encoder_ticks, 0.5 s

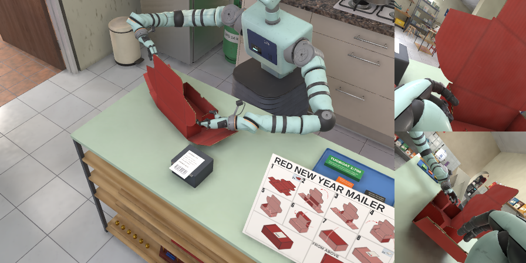R joints 53 69 -14 81 154 -96 -32, 557 -300 128, 8 40 -91, 19 89 41, 66, tips 12 0 104, 18 78 106, 3 79 105. L joints 52 64 -43 104 103 -13 57, 594 116 82, 3 -98 -22, -100 -3 3, 41, tips 14 -2 97, 13 -76 98, 5 -37 63. Torso joints 142. Base. Camera 1315 942 1102, -45 -54 -71, -77 63 1
2651,2836,1893,2971,3806,955,1689,66,12,0,104,18,78,106,3,79,105,2641,2781,1559,3234,3224,1904,2692,41,14,-2,97,13,-76,98,5,-37,63,142,0,0,2048

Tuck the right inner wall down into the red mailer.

2576,2775,1927,2957,3793,988,1602,66,12,0,104,18,79,106,3,79,105,2621,2764,1574,3229,3235,1898,2655,47,-9,4,92,10,-79,98,5,-37,63,141,0,0,2048
